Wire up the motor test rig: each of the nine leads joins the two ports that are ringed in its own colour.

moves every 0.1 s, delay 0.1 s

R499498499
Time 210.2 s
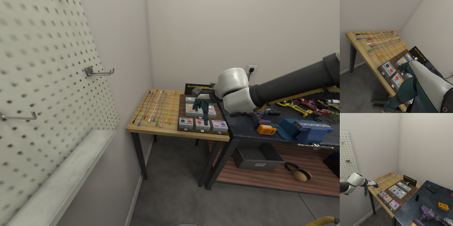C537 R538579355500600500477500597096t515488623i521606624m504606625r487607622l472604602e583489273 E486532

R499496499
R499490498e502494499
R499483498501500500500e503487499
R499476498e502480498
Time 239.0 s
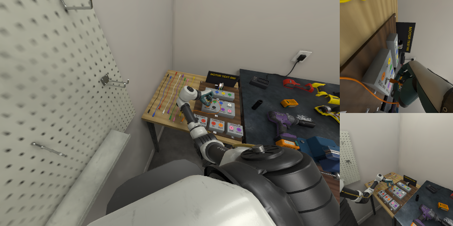C553 R572644378573559465547495588000t518536606i520556608m506545563r490543556l478542551e541621296 E478553

hold
hold
R500500500
R502502501501499499500
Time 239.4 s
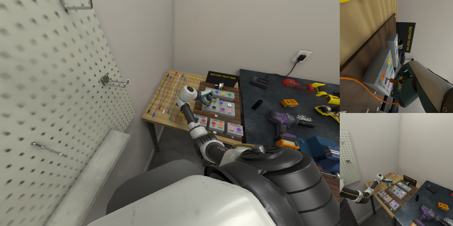C553 R572644378573559465547495588000t518535606i520556608m506545563r490543556l478542551e541621296 E478553

R502504501
R501504499501500499500
R499503499
R499503499
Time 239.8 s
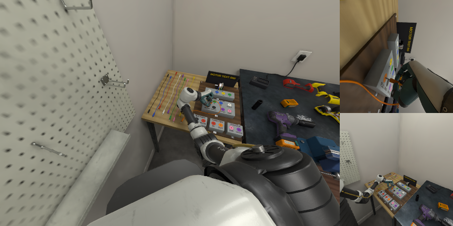C553 R573646378574558466547493588000t518535606i520556608m506545563r490543556l478542551e541621295 E478553

R498501500
R497499500
R495499501t502510495i501490494
R494499501t503512494i502488493
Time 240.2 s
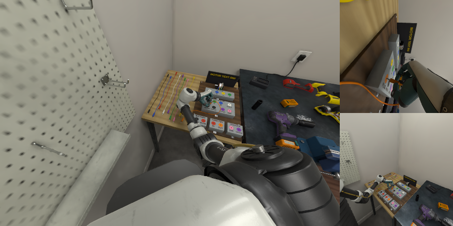C553 R572647379574558466547493588000t517536606i519556608m506545563r490543556l478542551e540620296 E478553

R494499502t503514492i502487491
R494499502t503516491i503485490
Rt504517490i504484489
Rt504518489i504482487
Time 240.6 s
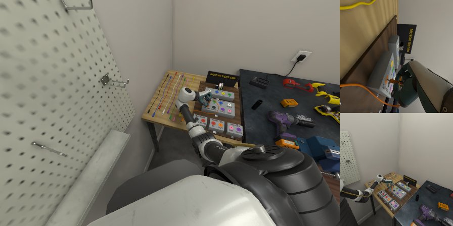C553 R571647380574558466547493588000t517536606i519556609m506545563r490543556l478542551e538620297 E478553

hold
hold
hold
hold
R498499500500501501500t505522485i506479483
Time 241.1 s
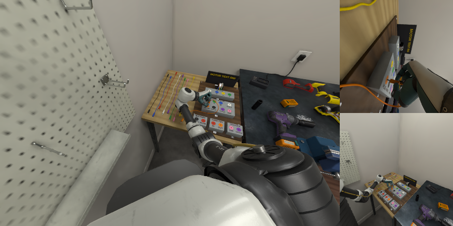C553 R570647380574558466547493588000t517536606i518556609m506545563r490543556l478542551e538620297 E478553

R498500500500502501500t505523484i506478482
R498501500501503500500
R498502500501504500500t505523484
R497503500500505500500
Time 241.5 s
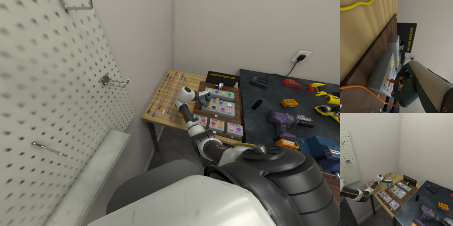C553 R570647380572558463550492586000t517536606i518556609m506545563r490543556l478542551e538619299 E478553

R497504501500505501500
R498505501500505500500
R498504500500505500500
R498504500500503501500
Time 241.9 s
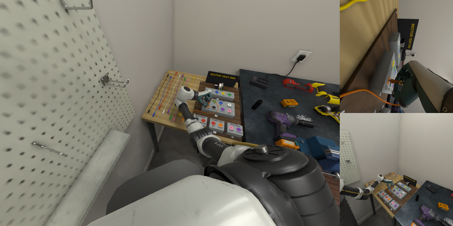C553 R570648380570558458556492583000t516536606i518556609m506545563r490543556l478542551e536617301 E478553

hold
hold
hold
hold
Ri506477481
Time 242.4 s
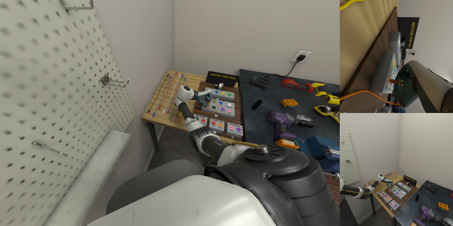C553 R570649380569559457557492581000t516536606i518556609m506545563r490543556l478542551e536616303 E478553

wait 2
R497504499500498500500
R497506499501495499500t506524484i506476480
R497508498502491499500
R497510497502488499500
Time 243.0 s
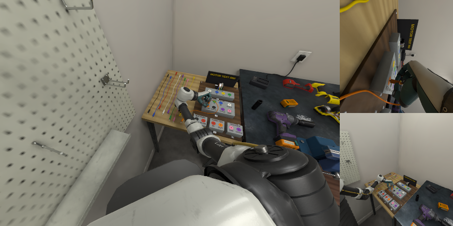C553 R570650380572558463552490585000t515537606i518556609m506545563r490543556l478542551e537618299 E478553

R497506497502486499500t507523483
R497506497500486500500
R498506498499490500500
hold
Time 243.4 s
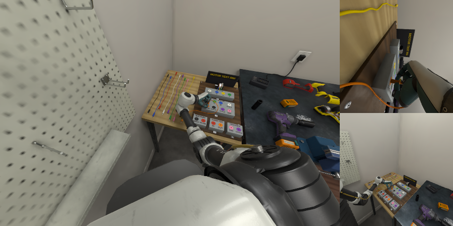C553 R570650380578558476537488592000t516537605i518557609m506545563r490543556l478542551e540622293 E478553

Rt507523485
R498506498499499501500
hold
hold
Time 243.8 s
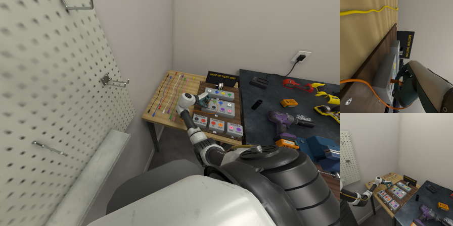C553 R570650380578558478535488593000t516537605i518557609m506545563r490543556l478542551e541623291 E478553

hold
R498503498t504512494i503486491
R498499498t500500501i500499500
Rt500498500i500502500
R498499498t500495501i500504500
Rt500491501i499509499m500499503r500499502l500499501
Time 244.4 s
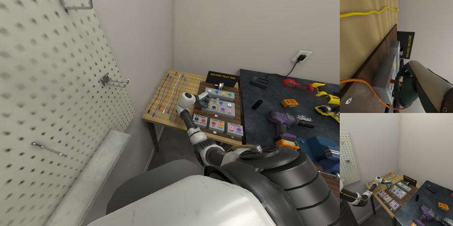C553 R570650380578558478535489593000t516536606i518558610m506545563r490543556l478542551e541623290 E478553

Rt501494500i499508498m500499506r500498506l501498505
Ri499504499r500498506l500499503
Rt501500500i500499499m500500506r500498504l501499505
R499497500m500500506r500500504l501499504
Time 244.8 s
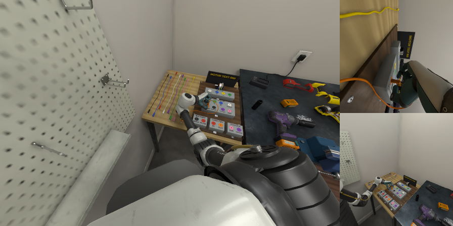C553 R570650380578558478535489593011t517529606i517567608m506544568r490541561l478540554e540623290 E478553

R493490501500499501500t501500500
R487484501499498503500r500501503l500499502
R484484500497495507500r500500502
R484489499495493510500l500500501
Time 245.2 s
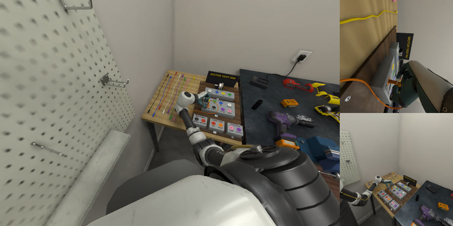C553 R567647380577560478534490594010t517529606i517565608m506544574r490540565l479539558e539623290 E478553

R485493497494491513500
R485495496494490514500
R485497496494490514500
R485497496494490514500
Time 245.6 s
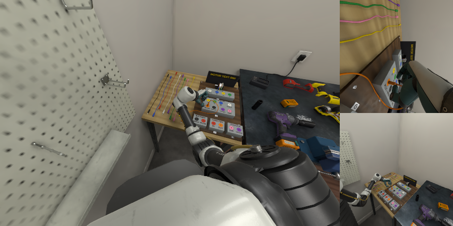C553 R560645380568571482522503597010t518529606i517565608m506544574r490540566l479539559e539624289 E478553

R485498495494489514500
R484498495494488514500
R484499494493489514500
R484498494493489515500
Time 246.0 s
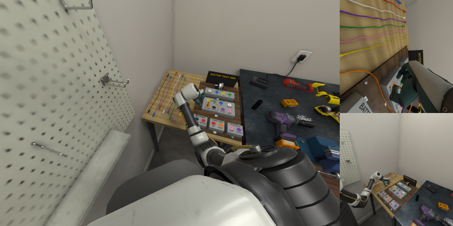C553 R553645378554583486502516599010t518529606i517565608m506544574r490540566l479539559e543624288 E478553

R484499494494489515500
R483499494494488514500
R483500493494488514500
R482500493494488514500
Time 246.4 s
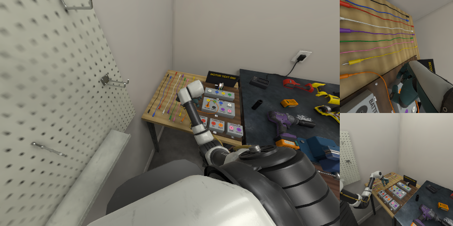C553 R545646376538591485481523595010t518529606i517565608m506544574r490540566l479539559e548624289 E478553

R483500492494489514500
R483500492494489513500
R483501491493488514500
R483502491493488514500
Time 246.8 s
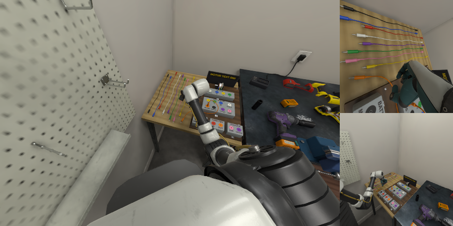C553 R537647373522596482461526588010t518529606i517565608m506544574r490540566l479539559e555622290 E478553

R484502491494488514500
R484503491494488514500
R485504490494488514500
R487506489494488514500
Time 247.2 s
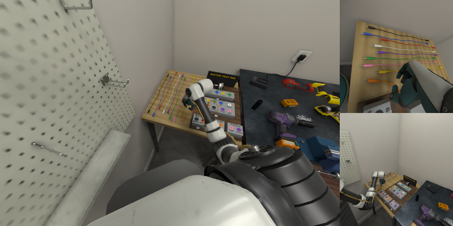C553 R530648369507597476441524577010t518529606i517565608m506544574r490540566l479539559e562620290 E478553

R489508488494489514500
R491510487494489515500
R493511486495489515500
R494513486495489515500
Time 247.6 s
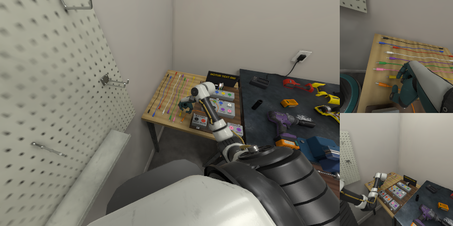C553 R525653364492594467424516564010t518529606i517565608m506544574r490540566l479539559e569618290 E478553

R496514485495490514500
R498513486496492513500
R498513490497494510500
R499512493498496506500
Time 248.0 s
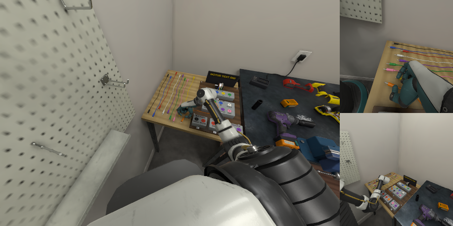C553 R524658358479589460415503552010t518529606i517565608m506544574r490540566l479539559e572617289 E478553

R499508496499498503500
R499503498
hold
hold
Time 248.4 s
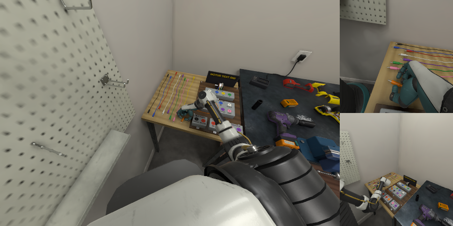C553 R523662357476587458413501550010t518529606i517565608m506544574r490540566l479539559e572617289 E478553

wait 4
R499499499
hold
hold
hold
R499500502505503498500
R499502504510505495500
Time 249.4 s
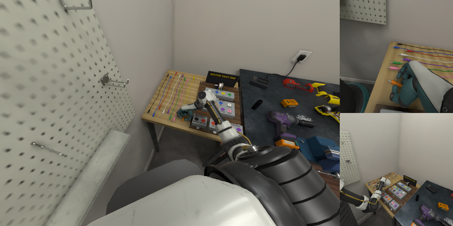C553 R523662358477589460414500551010t518529606i517565608m506544574r490540566l479539559e572617288 E478553

R499505501
R499507499503501499500
R499508499
R499506500
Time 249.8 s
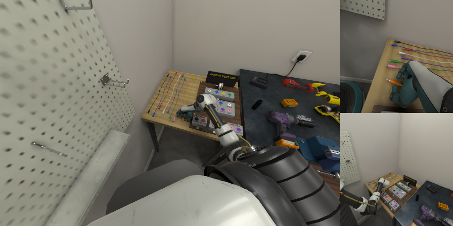C553 R523665359479592467416500554010t518529606i517565608m506544574r490540566l479539559e572619286 E478553

R500504500m500500501
hold
hold
Rt500505500i500496501
hold
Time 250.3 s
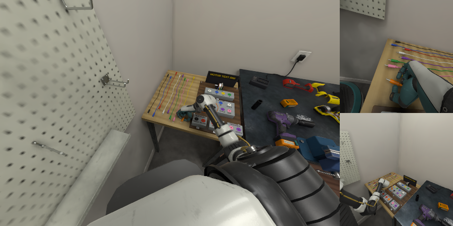C553 R523665359478592468416498554009t518529606i518564607m506543574r490540566l479539559e572619286 E478553

R501504499i500496501
Rt500502500i500496500
Rt500502500i501495500
Rt500498500
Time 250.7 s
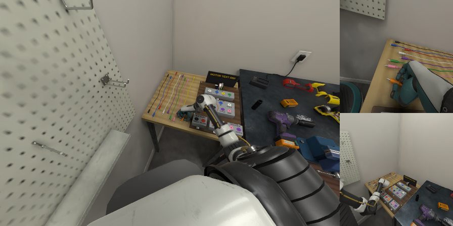C553 R523665359478592468416498553002t518534606i518560608m506543574r490540566l479539559e572619286 E478553

Rt500496500i501495500
Rt500503498i500499499m500500499r500500499
Rt501509496i500496497m500500497r500500497l500500498
Rt501513494i501494496l501500497
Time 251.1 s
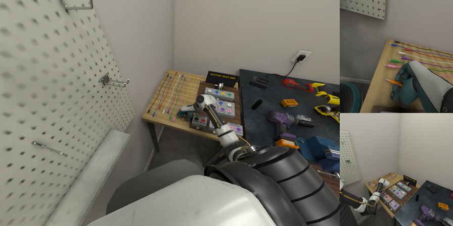C553 R523665359478592468416498553002t518532606i519555607m506543574r490540566l479539559e572619286 E478553

Rt501511495m500500497r500500497
Rt501512495i502491496m500500497r500500497l501501497
Ri501491495m500500497r500500497
Rm500500497r500500497l500500498
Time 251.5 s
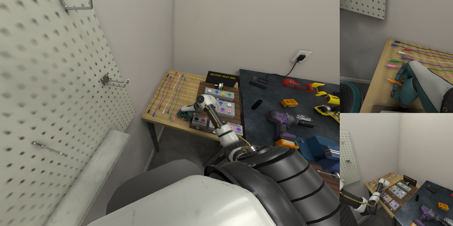C553 R523666359478592468416498554000t518535606i520556607m506544571r490540562l479539556e572619286 E478553

Rm500500497r500500497l500500498
hold
R499503499t501510494m500500497r500501498l500501498
R499503499499500499500
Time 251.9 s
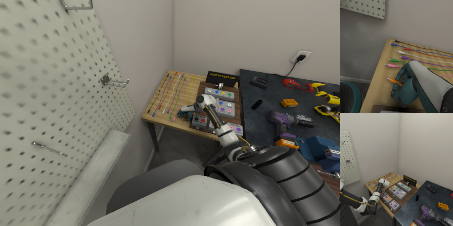C553 R523666359478592468416499554000t518535606i519557607m506544567r490540558l479540553e571619286 E478553

Rm500500497r500501498l500501498
hold
hold
R500490499500501498500t500512494i502489494m500501499r499502499l500501500
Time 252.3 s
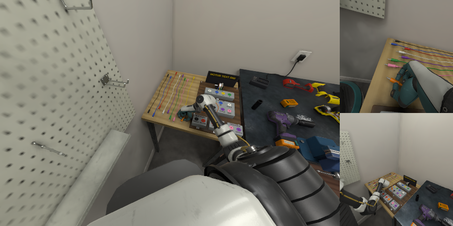C553 R523666359479592468416499554000t519535605i519556607m506544564r490541556l478541551e571619286 E478553

R501479499501502495500t501515492i503486492
R502469500504504492500t501514493i503487492
R504468499506506489500t501515492i503486491
R507468497507508487500t501516491i503486491
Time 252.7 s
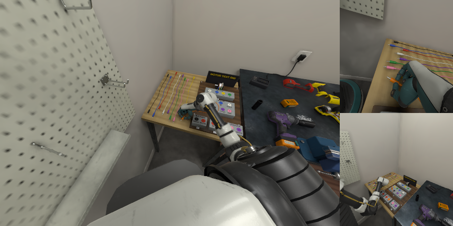C553 R524657359485595472418504557000t519536606i519556607m506545563r490543556l478542551e574618283 E478553

R510471496508509486500
R514474495508509485500
R516478494508509486500
R519481493509510487500
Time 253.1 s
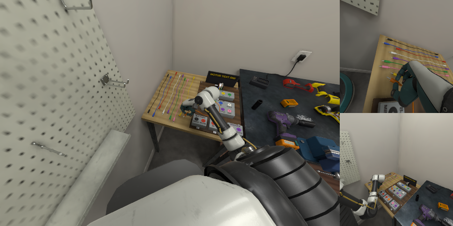C553 R530646358502599484428513568000t518536606i519556608m506545563r490543556l478542551e577618280 E478553

R521484493509510487500
R522486492509510486500
R524488492508510486500
R525491491508509487500
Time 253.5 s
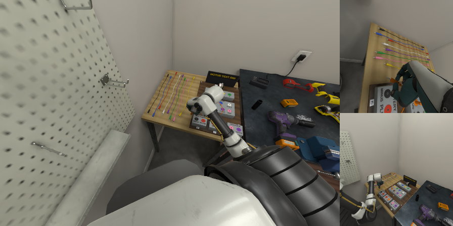C553 R539641356517598494440515579000t518536606i519556607m506545563r490543556l478542551e580619275 E478553

R526493491509510487500
R528494491509510486500
R528495491508510486500
R528496491508510486500
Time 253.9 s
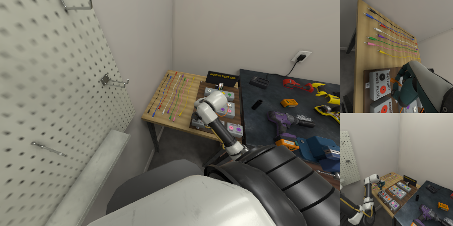C553 R553637352538593503457514589000t518536606i519556607m506545563r490543556l478542551e583619266 E478553

R528498491509510486500
R529498491509510486500
R528499491508510486500
R528499491508510486500
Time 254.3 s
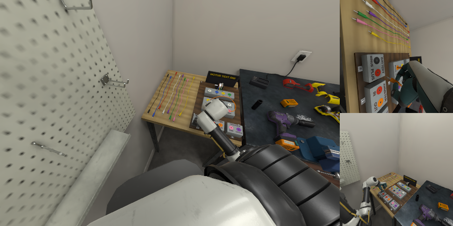C553 R566636349555583507473509596000t518536606i519556607m506545563r490543556l478542551e584619257 E478553

R527500490508510485500
R526500490508509486500
R525502490508509486500
R521505492507508487500
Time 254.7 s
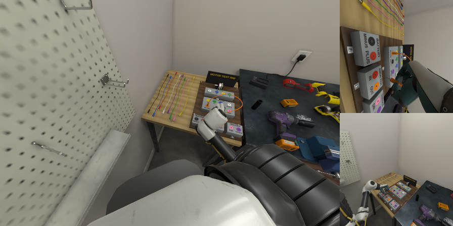C553 R577636345570571507487503599000t518536606i519556607m506545563r490543556l478542551e584619251 E478553

R516510494506506490500
R509515496504504494500
R504517498502502497500
R500512499
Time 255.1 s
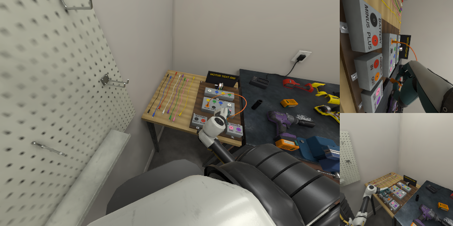C553 R585641342580560506496495600000t518536606i519556607m506545563r490543556l478542551e582620244 E478553

R499505500500500499500t501514492i503487492
R499501500t500509495i502491495m500501499l500500499
Rt499507496i501494496
hold
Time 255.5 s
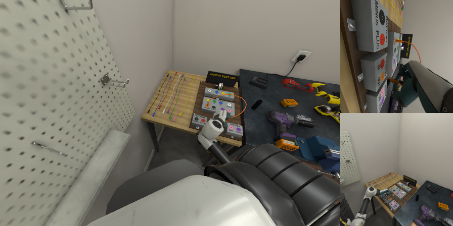C553 R586644342581559506496495600000t518536606i519556608m506545563r490543556l478542551e581620244 E478553

Rt500507496
hold
hold
hold
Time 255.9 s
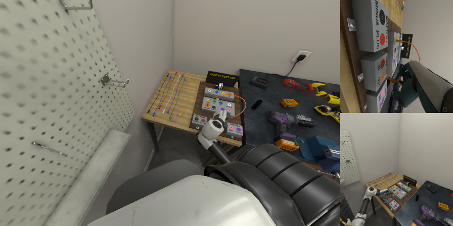C553 R586644342581559506496495600000t517536606i519557607m506546562r490543556l478542550e581620244 E478553

hold
R498499501
hold
R498499501
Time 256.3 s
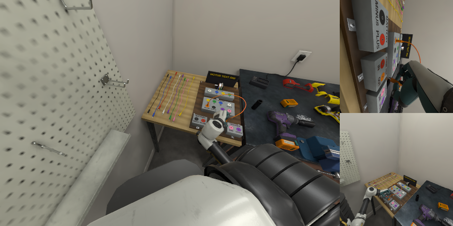C553 R585644342581559506496495600000t517536606i519557607m506546562r490543556l478542550e581620244 E478553

hold
hold
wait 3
R502502501497500500500
R504505502495500500500
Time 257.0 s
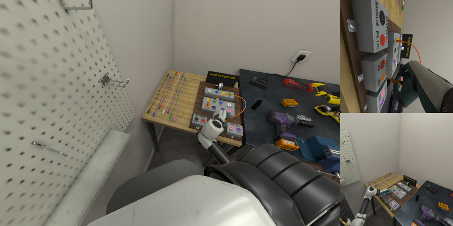C553 R585644342581559506496495600000t517536606i519557607m506546562r490543556l478542550e581620244 E478553

R503506502496500500500i502492496m500499501l501500501
R500506501
R499504500
R498503500
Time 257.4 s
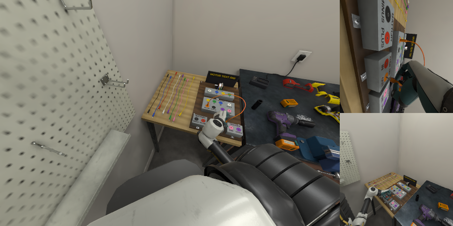C553 R587647342580559503496500600000t518536606i520557608m506545563r490543556l478542551e582620245 E478553

R498502500
R497500500
R496499500
R495499500t501509495i501491494
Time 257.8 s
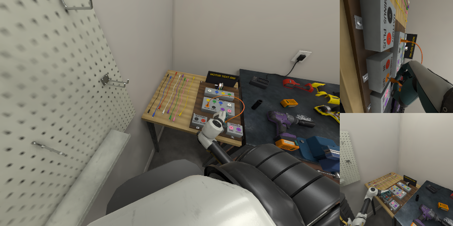C553 R586648342580559503496500600000t517536606i520557608m506545563r490543556l478542551e581620245 E478553

R494499500t501511494i501489493
R492498500t502513493i501488492
R492498500t503514492i502486491
R493498501t503516491i502484490
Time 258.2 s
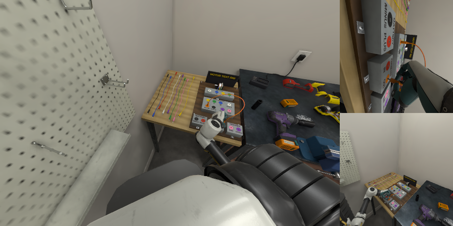C553 R584647342580559503496500600000t517536606i520557608m506545563r490543556l478542551e577622244 E478553

R495499500t503517490i502483488
Rt503515491i502485490
Rt503513492i502487491
Rt503512493i502488492m500500499
